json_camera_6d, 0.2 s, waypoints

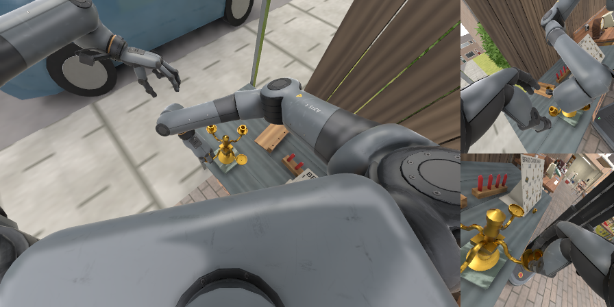R -103 5 681, 4 39 92, 67 67 -32, 20, tips 17 28 124, 25 64 124, 6 66 125, -13 40 64. L -223 -217 520, 23 58 78, -96 25 10, 67, tips 17 -5 124, 27 -88 125, 6 -88 125, -13 -41 67. Base. Head -11 66. Camera 834, 0 -41 -91
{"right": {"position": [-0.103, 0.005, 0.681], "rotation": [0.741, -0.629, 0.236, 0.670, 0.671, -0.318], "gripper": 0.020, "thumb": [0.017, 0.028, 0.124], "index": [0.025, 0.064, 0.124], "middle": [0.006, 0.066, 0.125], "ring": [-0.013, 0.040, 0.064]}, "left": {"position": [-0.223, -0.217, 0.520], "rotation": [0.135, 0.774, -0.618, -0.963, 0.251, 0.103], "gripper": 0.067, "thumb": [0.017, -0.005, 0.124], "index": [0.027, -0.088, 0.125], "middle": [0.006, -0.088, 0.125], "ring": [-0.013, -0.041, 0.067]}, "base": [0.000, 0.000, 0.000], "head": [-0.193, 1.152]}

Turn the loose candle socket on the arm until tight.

{"right": {"position": [-0.102, 0.007, 0.681], "rotation": [0.957, -0.277, 0.088, 0.289, 0.877, -0.384], "gripper": 0.005, "thumb": [0.018, 0.036, 0.122], "index": [0.025, 0.061, 0.124], "middle": [0.006, 0.061, 0.123], "ring": [-0.013, 0.040, 0.061]}, "left": {"position": [-0.222, -0.217, 0.520], "rotation": [0.135, 0.774, -0.618, -0.963, 0.250, 0.103], "gripper": 0.067, "thumb": [0.017, -0.005, 0.124], "index": [0.027, -0.088, 0.125], "middle": [0.006, -0.088, 0.125], "ring": [-0.013, -0.041, 0.067]}, "base": [0.000, 0.000, 0.000], "head": [-0.193, 1.152]}
